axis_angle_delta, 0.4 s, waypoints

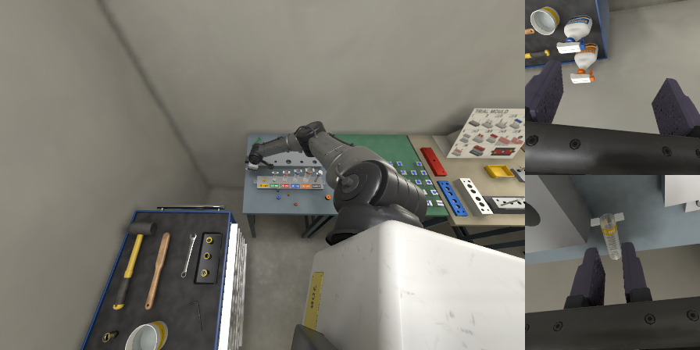R 427 -581 47, 26 -7 -96, -19 97 -12, 21. L 338 487 673, 0 0 -100, 0 100 0, 94. Base. Head -71 60. Camera 182 -63 919, 16 -48 -86, -95 -32 0

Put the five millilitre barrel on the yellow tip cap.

right position: 0.6 0.1 -0.5; rotation: -0.29 -0.88 -0.37 2.7
left position: 0.0 0.0 0.0
base: 0.0 0.0 0.0
head: 0.1 0.0
